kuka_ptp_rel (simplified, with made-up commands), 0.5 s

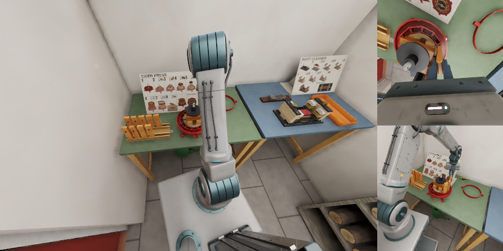R joints 3 32 -22 96 14 54 -48, 561 -172 218, 0 0 -100, 32 -95 0, 13. Torso joints 559. Base. Camera -6 126 762, 57 -19 -80, -32 -95 0

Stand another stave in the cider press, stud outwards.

PTP_REL {A1 0.98, A2 2.44, A3 1.25, A4 1.69, A5 1.51, A6 -3.99, A7 -0.71}
GRIP(0.0)
